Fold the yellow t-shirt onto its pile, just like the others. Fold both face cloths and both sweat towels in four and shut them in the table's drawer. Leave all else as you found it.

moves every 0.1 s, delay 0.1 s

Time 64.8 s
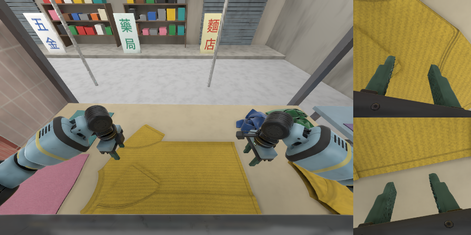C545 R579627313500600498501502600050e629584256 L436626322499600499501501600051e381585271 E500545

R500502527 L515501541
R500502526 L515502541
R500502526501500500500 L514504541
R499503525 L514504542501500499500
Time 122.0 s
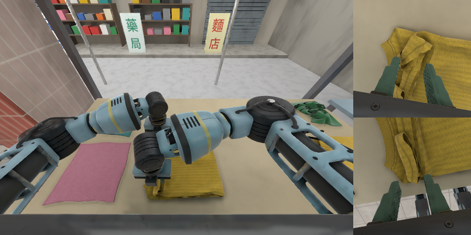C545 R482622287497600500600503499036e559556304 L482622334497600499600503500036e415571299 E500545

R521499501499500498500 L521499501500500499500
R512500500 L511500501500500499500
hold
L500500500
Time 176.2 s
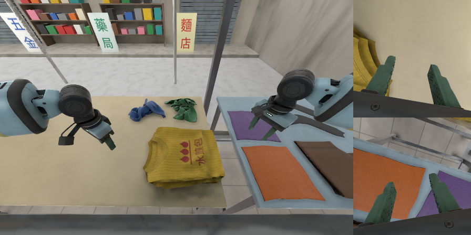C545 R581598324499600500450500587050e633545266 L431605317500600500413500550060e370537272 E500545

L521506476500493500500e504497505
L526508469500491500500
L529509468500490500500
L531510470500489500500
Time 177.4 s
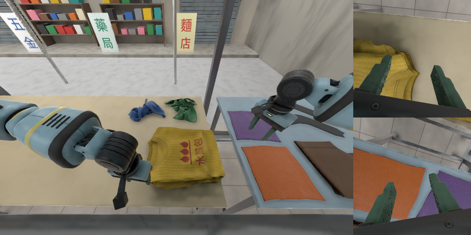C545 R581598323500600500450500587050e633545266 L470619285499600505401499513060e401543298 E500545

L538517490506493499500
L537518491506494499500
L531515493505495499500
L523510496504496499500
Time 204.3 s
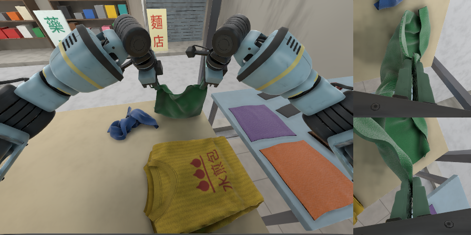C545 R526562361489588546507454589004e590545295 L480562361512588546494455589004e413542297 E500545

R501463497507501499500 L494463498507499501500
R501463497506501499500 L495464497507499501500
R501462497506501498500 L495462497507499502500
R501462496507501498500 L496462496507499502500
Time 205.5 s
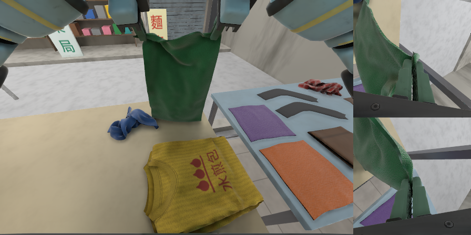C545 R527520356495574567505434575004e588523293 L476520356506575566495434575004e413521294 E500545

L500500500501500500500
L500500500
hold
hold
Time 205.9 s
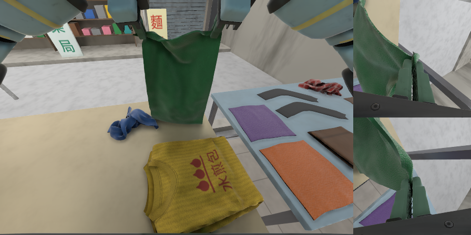C545 R527520356495574567505434575004e588522293 L476519356506575566496434575004e413520294 E500545

hold
hold
hold
hold
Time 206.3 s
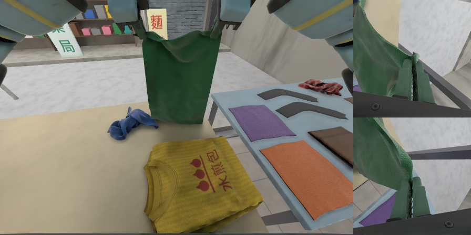C545 R527520356495574567505434575004e588522293 L476519356506575566496434575004e413520294 E500545

hold
hold
hold
hold
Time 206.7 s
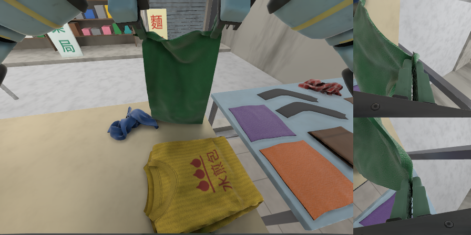C545 R527520356495575567505434575004e588522293 L476519356506575566496434575004e413520294 E500545

hold
hold
hold
hold
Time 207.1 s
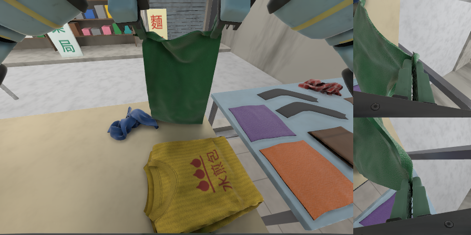C545 R527520356495575567505434575004e588522293 L476519356506575566496434575004e413520294 E500545

hold
hold
hold
hold
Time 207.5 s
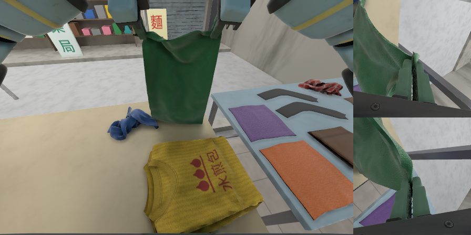C545 R527520356495575567505434575004e588522293 L476519356506575566496434575004e413520294 E500545

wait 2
R500497500 L500497500
R500489499501500500500e495498502 L500489499501500500500e505499502
R500479498e492493501 L500479498e509495503
R500472498e492484499 L500472498e508486500
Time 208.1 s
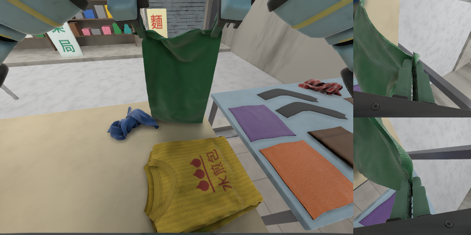C545 R527519357495574567505433574004e586523294 L476518357506574567496433574004e415521295 E500545

R501471498501501500500e490482498 L500471499501500500500e510483499
R500475499e492484497 L500475499e507485498
R500480500e495484496 L500480500e505486496
R500483501e496485495 L500482500501499500500e505486495
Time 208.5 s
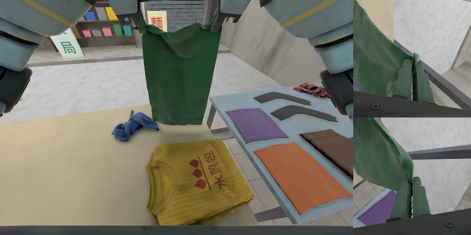C545 R527516360495574568506433574004e583526297 L476516360506574567496433574004e418524298 E500545

R500483501e495484494 L500482501e506486494
R500492502e496490493 L500492503499500500500e505491494
R500502504499500500500e496500497 L500503504e505500497
R500506504e497505500 L500507503e502506500
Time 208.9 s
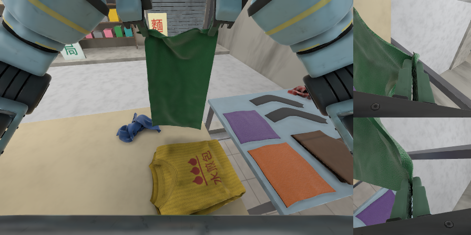C545 R527522368495573568506433574004e581532302 L476522368506574567495433574004e421531304 E500545

R500506502
hold
L500495498500500500500
hold
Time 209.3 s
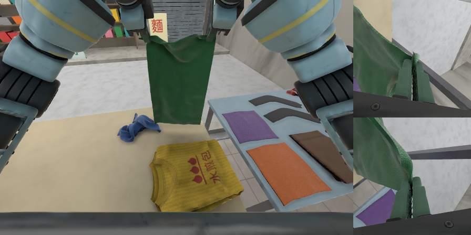C545 R527524369495574567506434575004e580534303 L476524369506574567495434575004e421533304 E500545

hold
R501498493500500499500e505495498 L499499493e494496499
R502496484e512489496 L498497484500500501500e487491496
R502493474500499498500e517484493 L496494474500500502500e482485493
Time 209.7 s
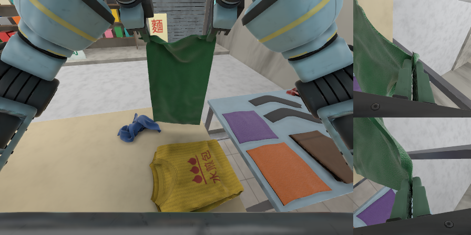C545 R527524367496575567505434575004e583532301 L476523367505575566495434575004e418531303 E500545

R503493467499499498500e519481491 L496493467500500502500e480481490
R504493464499500498500e519479489 L495493464499500503500e480478488
R503494465499500498500e518477487 L495494465e481478488
R503494465498499497500e517476486 L496495466499501502500e482476486
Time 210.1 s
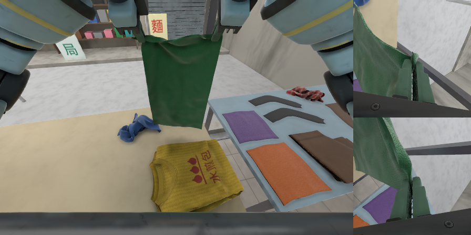C545 R528521353498575566503434575004e591523297 L474521353503575566498434575004e410522298 E500545

R503494466498499497500e515475485 L496495466499501503500e485475485
R503495472499500498500e512478486 L496494472499500503500e489477486
R502497480e509483488 L497496480e492482489
R502498490e505490493 L499499490e495490493
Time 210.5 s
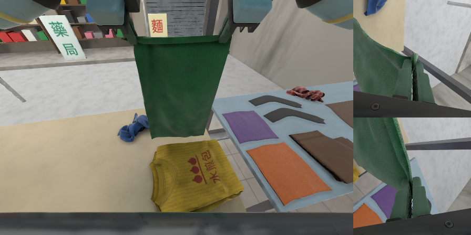C545 R529519340500576565501435576004e597514292 L472519340500576565500435576004e404513293 E500545

R501499498 L499500498
R501500501500500499500
hold
hold
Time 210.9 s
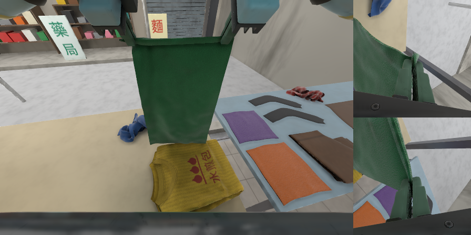C545 R530519338500577564500436577004e597513291 L472519338501577564500436577004e404512292 E500545

hold
hold
B499501501
B494505504
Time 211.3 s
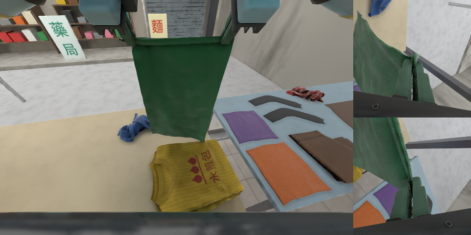C545 R530519338500577564500436577004e597513291 L472519338501577564500436577004e404512292 E500545

B487510507
B481516511
B475522515
B469527519
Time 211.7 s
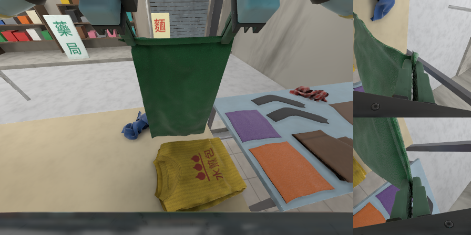C545 R530519338500577564500436577004e597513290 L472519338500577564500436577004e403512291 E500545

B465530521
R499499500 B462532523
B460533524
B459534525
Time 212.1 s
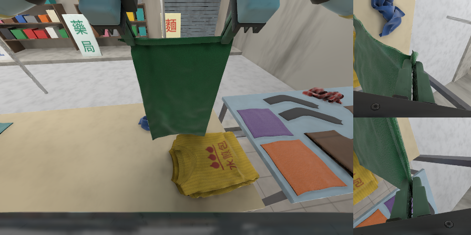C545 R530519338500577564500436577004e595513289 L472519338501577564500436577004e401512289 E500545

B459534525
B461532523
B464530521
B469527519
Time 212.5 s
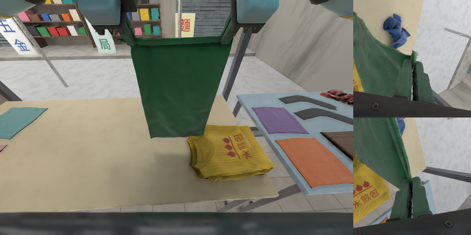C545 R530519338500576564500436576004e598513291 L472519338501577564500436577004e404512292 E500545

B473523517
B479517513
B486512509
B493506504
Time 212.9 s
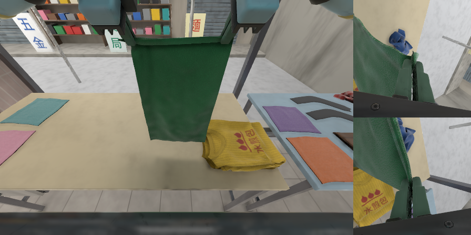C545 R530519338501576565500435576004e597513291 L472519339501576565500435576004e404512292 E500545

B498502501
B500502500
B500504500
B500506500
